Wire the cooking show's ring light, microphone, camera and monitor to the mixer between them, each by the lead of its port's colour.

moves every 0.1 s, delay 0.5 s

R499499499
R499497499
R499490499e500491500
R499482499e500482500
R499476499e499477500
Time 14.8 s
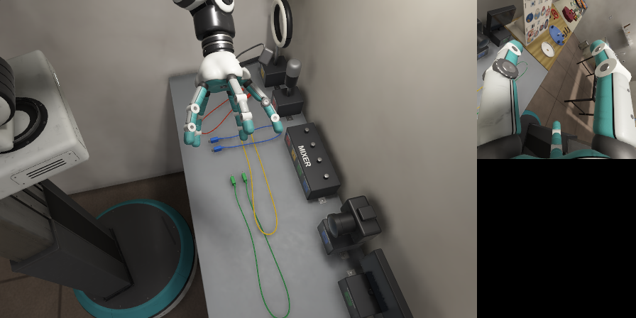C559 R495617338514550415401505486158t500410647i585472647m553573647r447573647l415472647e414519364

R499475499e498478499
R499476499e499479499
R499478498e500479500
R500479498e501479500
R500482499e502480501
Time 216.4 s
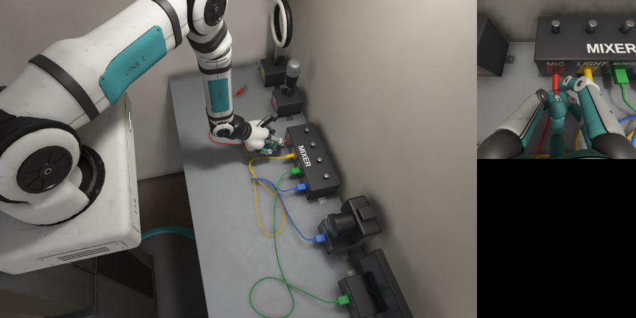C559 R532720400571568516459559431016t500516624i517494646m504509647r513483590l489500647e480576379

Rm502489495l512494495
Rm503485493l516491492
R512496503m504479490l521490489
R513495503t500502498m502476489l524491487
R516494504m502476488l525492486
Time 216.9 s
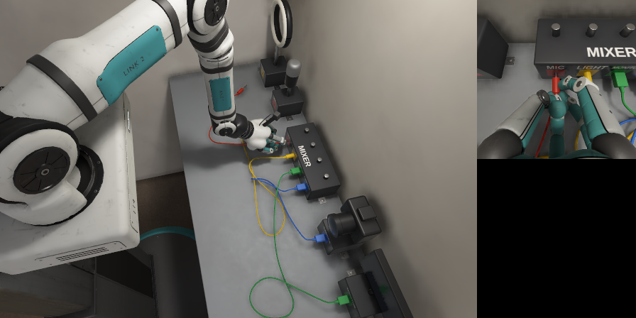C559 R532720400570570516458558430016t500517624i518494647m503510647r513483591l489501647e480575378

R519492505
R521491506
R521491506
Rm502494499l509495498
Rm503489498l515492495
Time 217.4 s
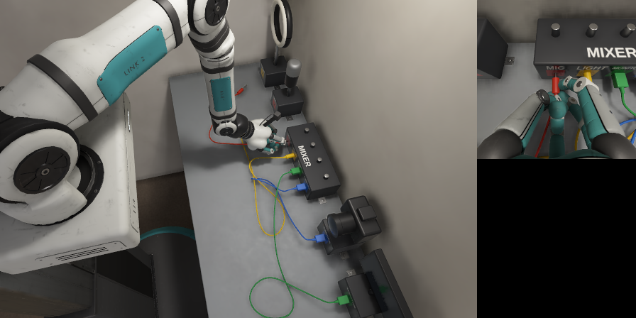C559 R533720400570570516458558430016t500517624i518495647m503510646r513483591l489501647e481575378

Rm505483497l521489493
Rm505478494l524490491
Rm498483492l524489490
R509497501i498501499m495493494
R511496501m497506500
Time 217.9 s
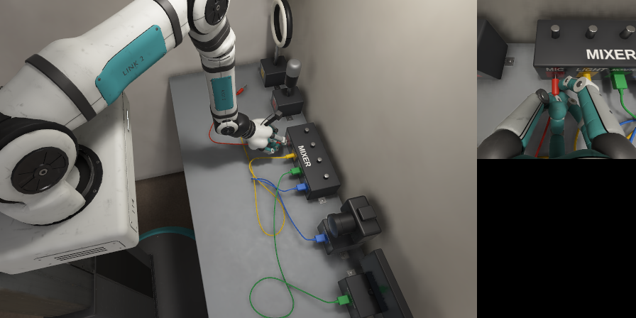C559 R534719400569570516458557430018t500517624i518495647m502512647r513483590l485504648e481574377

R512496501m498513504
R511496500
Rm499508503
R501500499500500500500m499511504
Rt500502497m498517506
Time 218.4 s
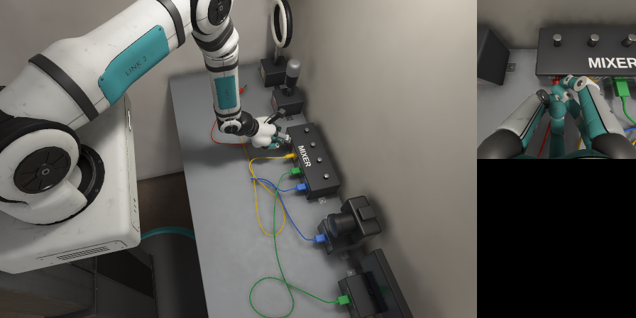C559 R536718401570569517459558430016t500517624i519494648m505491640r513483591l486507648e482574377

Rt500502496m497523507l521489491
Rm498528509
Rm499530509l516496492
Rm498528508
R504504497499501499500i502499500m499526508
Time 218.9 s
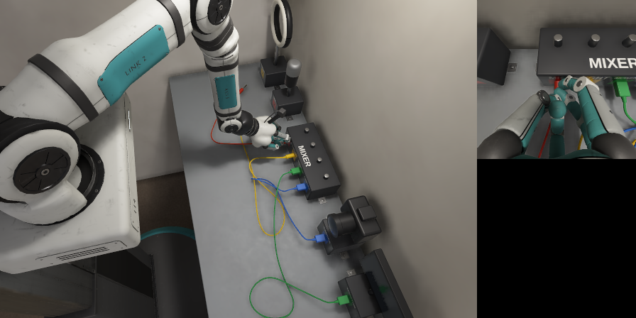C559 R536718401569570517458558430013t500517624i518494647m505499643r513483591l488505647e482574377

R508504496t500502498i502498500m499525507
R511504497t500502499i504496501m500523507
R511503499500500500500i506493503m501520507
R510503499i510489506m502517507
Rt500502499i511485507m502513507
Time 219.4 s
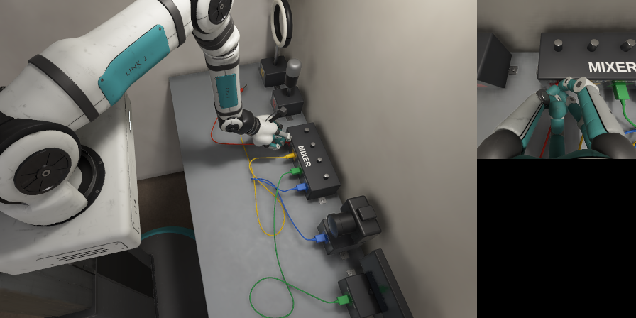C559 R537717402570569517459559430013t500517622i516496646m502505644r513483591l504492641e482573377

Ri512481507m503510506
Ri512478507m504508506
Rt500502498i514477507m505508506
R511502501t500502497i515476507m503501502
R512501502i517476507m499494497
R513503503m497492495
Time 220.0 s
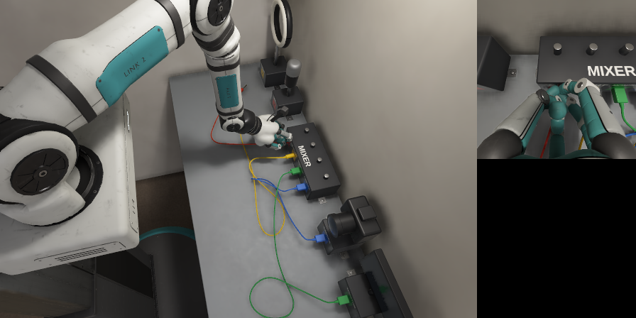C559 R539716402571568516459559430014t500517623i513499643m502506644r513483590l504493642e483574376

R512504503
R507501501
R502497500t500502498i517476507
R499496500i517477507m499498499
R497496499i517478507
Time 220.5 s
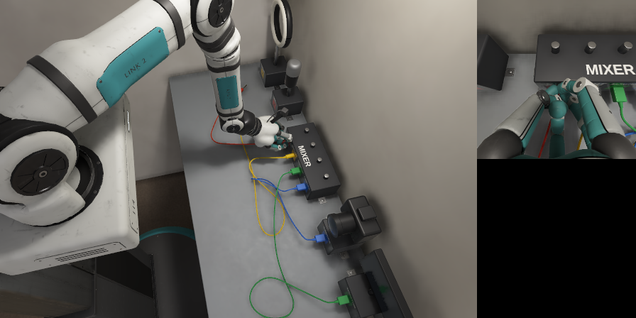C559 R539717401571568516459559430018t500517623i512496643m507511650r513483591l503491642e483574376

R499496500i515483506
Ri513490506
Ri512498506
Ri510505505
R502497500t500502497i509511504
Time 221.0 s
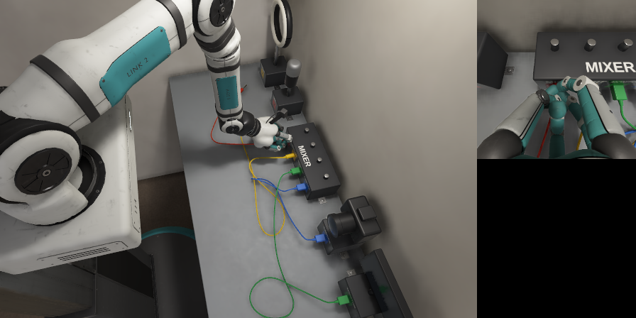C559 R538718400571569516459558430015t500516624i515492644m505506646r513483591l503492643e482574376

R495494498500498500500i510513503
R486490496500496500500i506511502
R475489499500492500500i498501499
R469489505500487500500t500502498i493494497
R469493511500485500500i492492497
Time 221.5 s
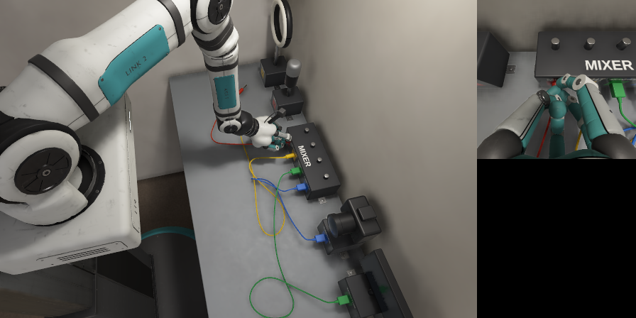C559 R537717401571568516459559430015t500517623i517490647m505506646r513483591l504493641e482574377

R472496515501484500500t500502498i495494498
R473499516501483499500t500502498
R474500516500483499500
R474501517500483500500t500502498
R474502517501483500500
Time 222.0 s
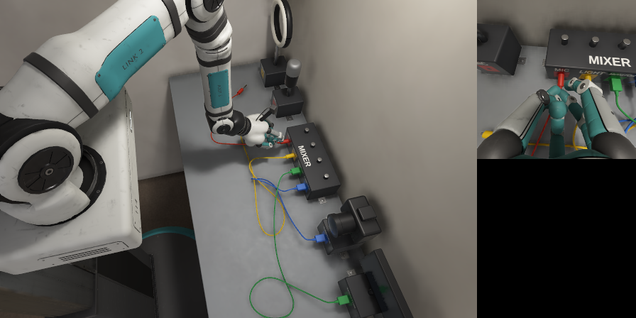C559 R528713402569568524468559426015t500517623i522501649m505506646r513483591l505493641e479568378

R474504516501484500500
R475505517501484500500t500502498
R477506516501485500500t500502497
R480505512500487500500
R488502506500492500500
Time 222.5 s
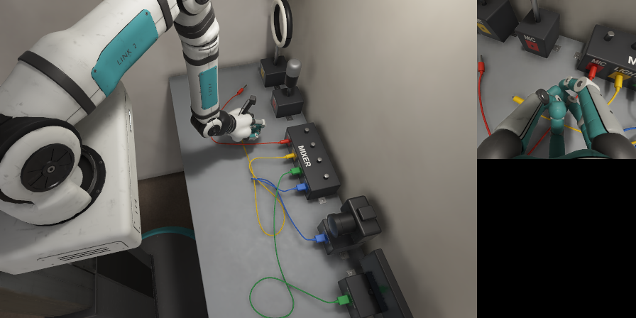C559 R513712412559568544493559420015t500517624i518495647m505506646r513483590l505493641e475568381

R496500502t500502498
hold
hold
Rt500502499 B500501500
B500507500
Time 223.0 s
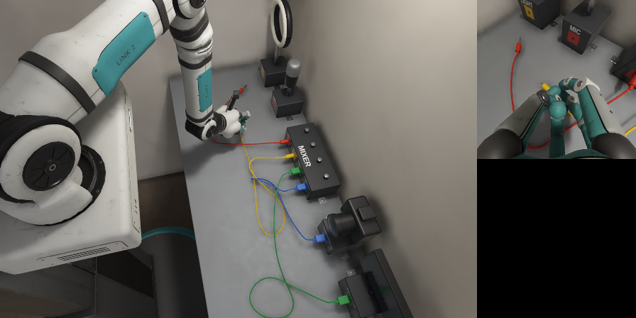C559 R500715421545567559515560421015t500517622i518495647m505506646r513483591l505493641e472571383

R499499499 B499517500
B497529500
B497539501
B497544501
Rt500502497 B497543500
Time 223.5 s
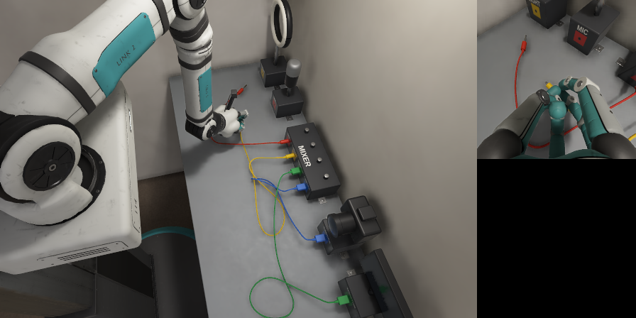C559 R499716422543567560517560422015t500517623i518495647m505506646r513483591l505493641e472572383

Rt500502497 B497539500
B497531500
B498520500
B499508500
hold
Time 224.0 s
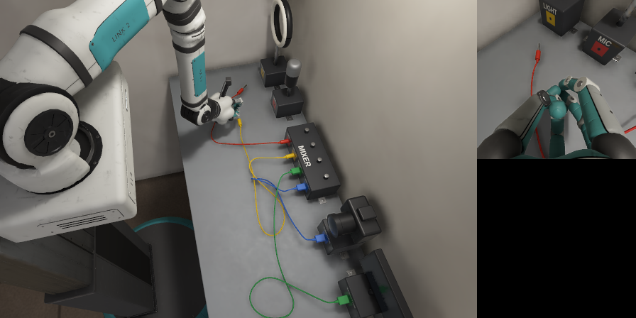C559 R494716438543567561517560422015t500517624i518495647m505506646r513483591l504493641e467572399

Rt500502498
hold
Rt500502498
hold
hold
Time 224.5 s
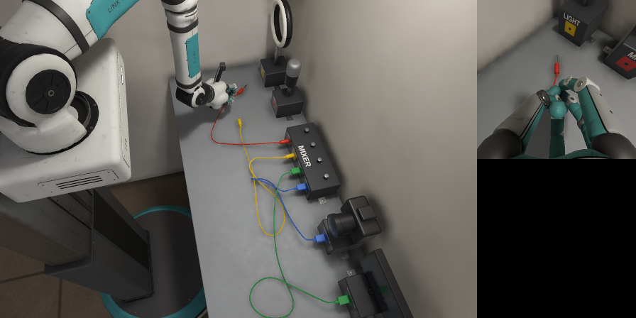C559 R490716452543567560517560422015t500517623i518495647m505506646r513483591l505493641e463572412

hold
Rt500502497
hold
Ri505498500m505507500l497498500
Rl488501502
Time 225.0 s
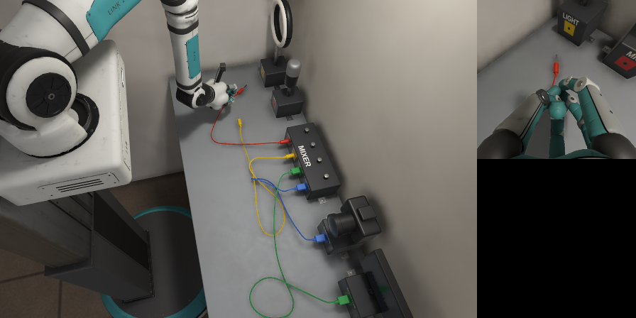C559 R490716451543567560517560422015t500517624i518495647m505506646r513483590l505493641e463572412

Rl487503503
Rl484503505
Rt500502498i501499500l488501504
hold
hold
hold
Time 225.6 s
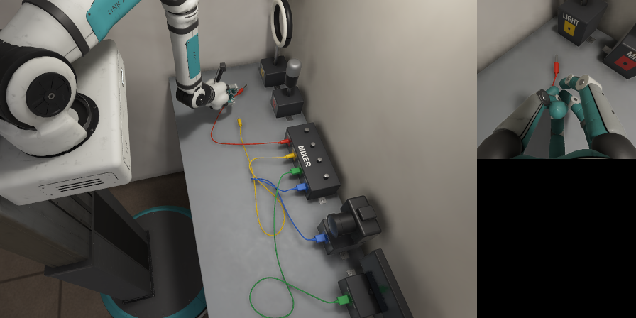C559 R490716451543567560517560422018t500517623i522493647m508511646r513483591l499493642e463572412

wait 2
R504501506t500503497
R509503514
R515505521500501500500
R517506524
R516511523501501500500
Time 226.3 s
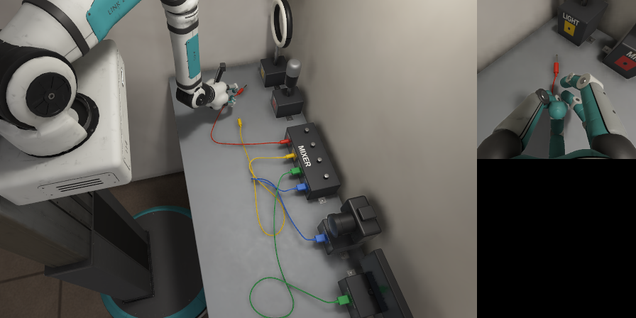C559 R490716451543567560517560422020t500516624i523492647m510513646r513483590l485495646e463572412

R513517519
R508518510500501500500
R503515504
R500511500
R500508500
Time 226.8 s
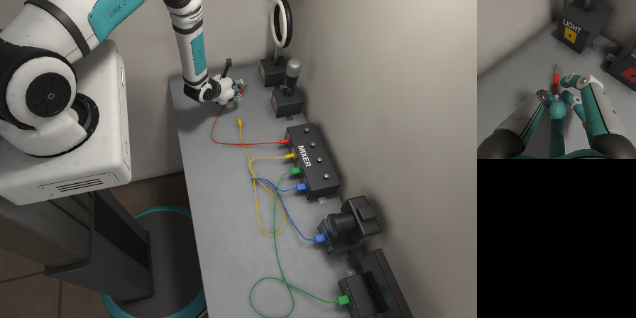C559 R496718460543567560516560421020t500517624i523492647m510513646r513483591l485495646e464575412

hold
hold
Rm499503502l497502502
Rm499504502l496502502
Ri492503500m492493499l508505499
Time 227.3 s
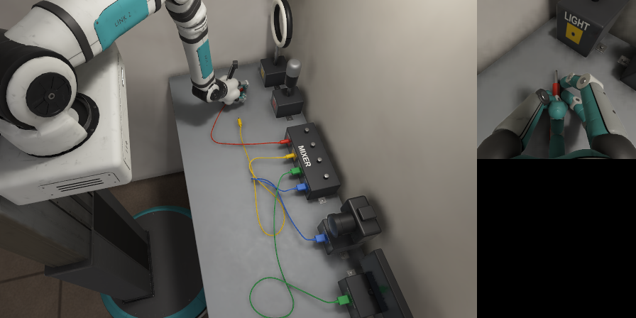C559 R501727466544567560515560422020t500516625i523492647m510513646r513483590l485495646e464585412

Rm486483486l520508486
Rm487484486
Rm488488487l516508487
Rm487491489l513510489
hold
hold
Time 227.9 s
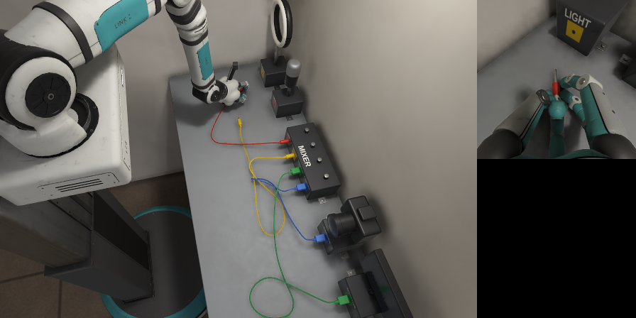C559 R501728466544567560516560422018t500516624i521493647m508510647r513483591l487495647e464586412

hold
hold
hold
R499490499500501500500
R499480499500503500500
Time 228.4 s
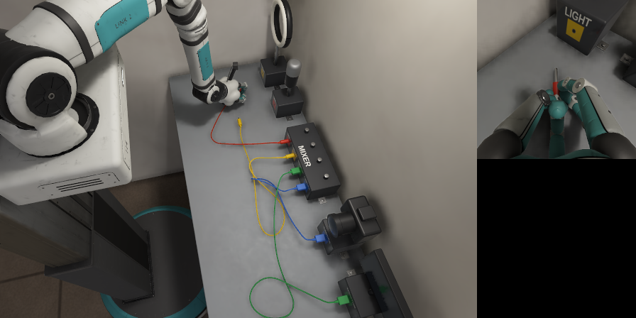C559 R501728466544567560515560422017t500517624i516495647m509509645r513483591l489494645e464586412

R500468498500505500500
R501463494500508500500
R504468487500512501500
R506480480499516501500
R508492475499517500500
R509499473499517500500
R510502472499518501500
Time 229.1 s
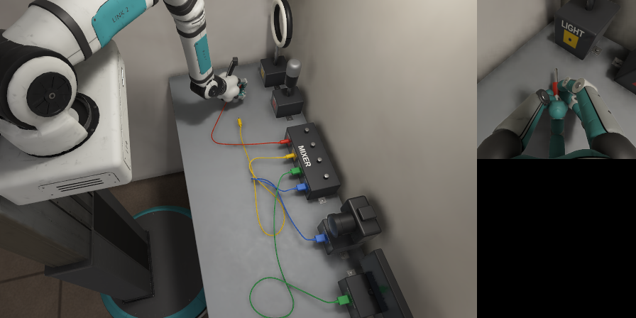C559 R501721465546567558512560421017t500516625i515495647m508509645r513483591l489495645e463578413

R510503473499518501500
R510504473499517500500
R512505475500517500500
R517509481500516500500
R521512488499514501500
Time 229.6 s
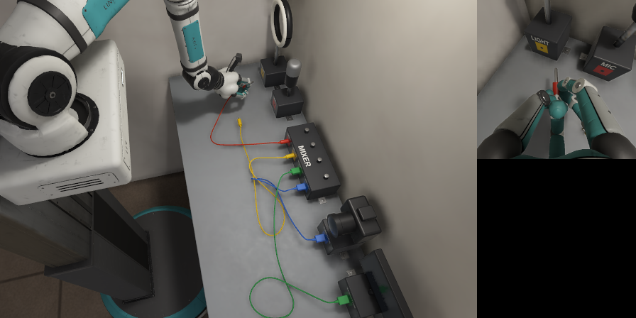C559 R505712455559568543489559420017t500517624i515495647m508509645r513483591l489495645e460568414

R521512495499510501500
R517509500500506500500
R508504501
R501500500500501500500
hold
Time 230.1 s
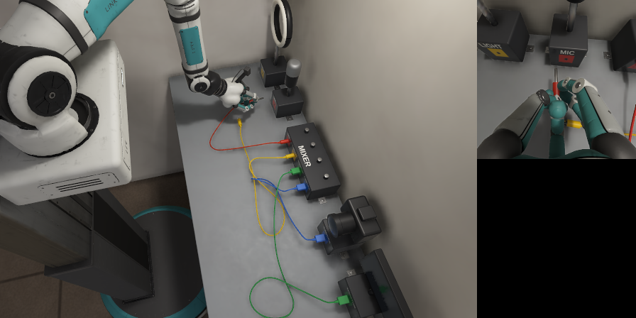C559 R512715441569569522464558427017t500517624i515495647m508509645r513483591l489495645e461571413

hold
R501499500
R502499501
R503499500
R504499500
